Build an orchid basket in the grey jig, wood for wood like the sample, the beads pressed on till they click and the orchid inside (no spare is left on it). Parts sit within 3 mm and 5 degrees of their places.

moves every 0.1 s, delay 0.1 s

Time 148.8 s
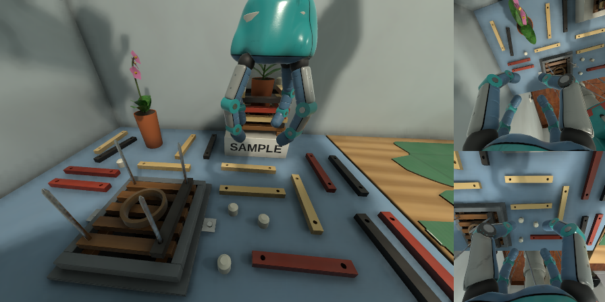C534 R514520298499600499564500423059t500464623i536500623m500536623r464500623e576438324 L439479324500600500589500545043t500528623i528500623m500472623r472500623e415437257 E475533

R548507516
R548510516
R546512515501499499500
R545514515e544507476
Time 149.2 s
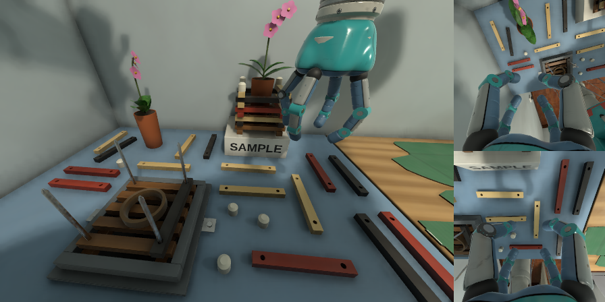C534 R537524306500600499565500424059t500464623i536500623m500536623r464500623e601442318 L439479324500600500589500545043t500528623i528500623m500472623r472500623e415437257 E475533

R545517515e539506474
R545519515500499500500
R543522514
R541525513
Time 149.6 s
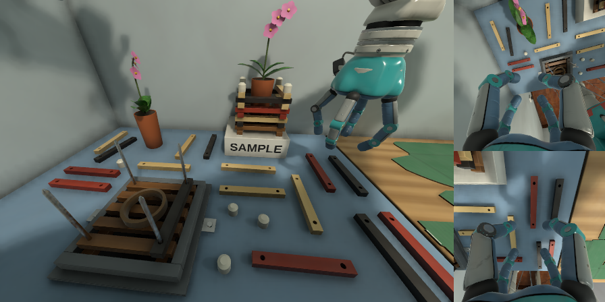C534 R557532313500600499566500425059t500464623i536500623m500536623r464500623e619445307 L439479324500600500589500545043t500528623i528500623m500472623r472500623e415437257 E475533

R536527512
R530527510
R519523506
R510517503
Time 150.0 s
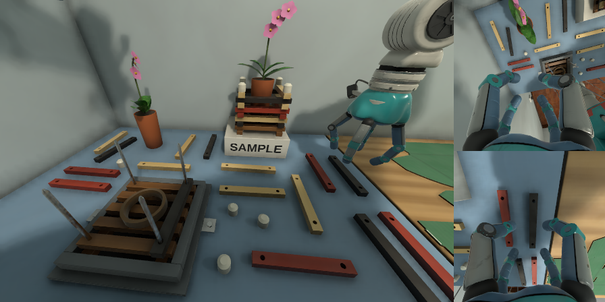C534 R571545319500600499566500425059t500464623i536500623m500536623r464500623e627449300 L439479324500600500589500545043t500528623i528500623m500472623r472500623e415437257 E475533

R504508501
hold
hold
hold
R498508499t500508500i492500500m500491500r509500500
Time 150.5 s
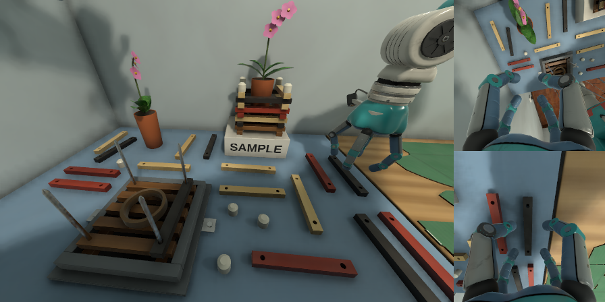C534 R573548319500600499566500425059t500464623i536500623m500536623r464500623e627450301 L439479324500600500589500545043t500528623i528500623m500472623r472500623e415437257 E475533

R497517499t500511500i488500500m500487500r512500500
R498517500t500511500i488500500m500487500r512500500
R500512500t500511500i488500500m500487500r513500500
R500506499501500500500t500510501i489500500m500494500r511500500
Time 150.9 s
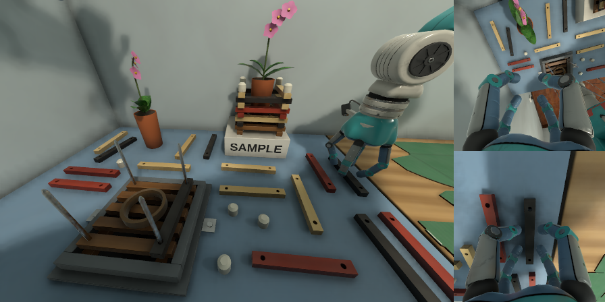C534 R572555319500600499566500425035t500475623i525500623m500524624r475500623e625453304 L439479324500600500589500545043t500528623i528500623m500472623r472500623e415437257 E475533

R500502499t500505500i494500499m500493499r506500499
Ri498500499m500497499
Rt500505496i491500495m500489495r509500495
Rt500512494i482500491m500481491r518500491
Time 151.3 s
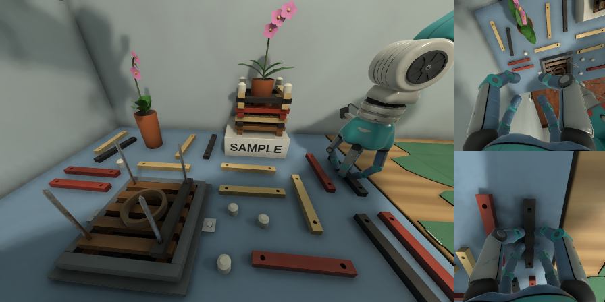C534 R572556319500600500566500425024t500481623i519500623m500519624r481500623e624454305 L439479324500600500589500545043t500528623i528500623m500472623r472500623e415437257 E475533

Rt500515492i478500488m500477487r522500488
Ri480500490
Ri481500490
R500497500
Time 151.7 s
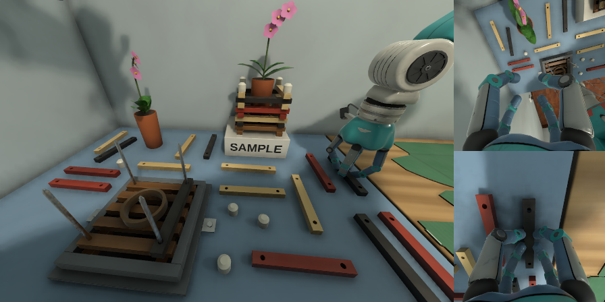C534 R572556319500600500566500425020t500483622i517500622m500517623r483500622e624454305 L439479324500600500589500545043t500528623i528500623m500472623r472500623e415437257 E475533

R501493499
R499487499
R489478497
R478470494
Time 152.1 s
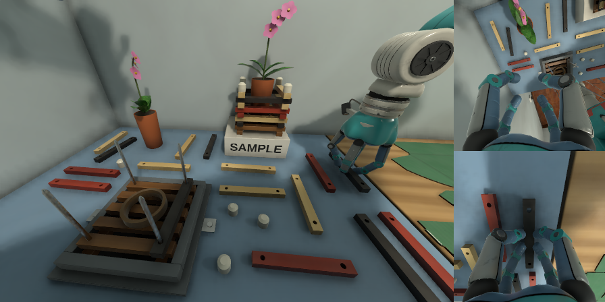C534 R572553319500600500566500425020t500483622i517500622m500517623r483500622e625453304 L439479324500600500589500545043t500528623i528500623m500472623r472500623e415437257 E475533

R467469491e487490511
R459472489e475491521
R455475488
R453477487
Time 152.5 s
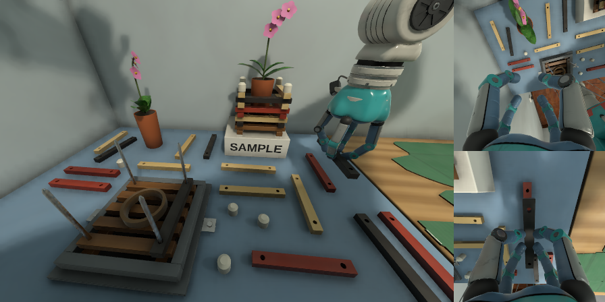C534 R556540315500600500566500425020t500483622i517500622m500517623r483500622e619449308 L439479324500600500589500545043t500528623i528500623m500472623r472500623e415437257 E475533

R454479488
R453480488
R452482487
R452483487e451492518
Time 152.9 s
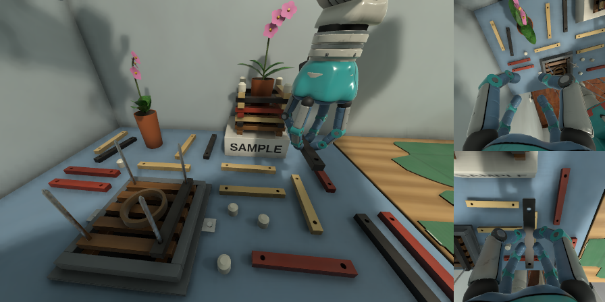C534 R535531310500600500566500425020t500483622i517500622m500517623r483500622e602446319 L439479324500600500589500545043t500528623i528500623m500472623r472500623e415437257 E475533

R451484487499500501500e448490513
R451484487
R451485487
R452487487
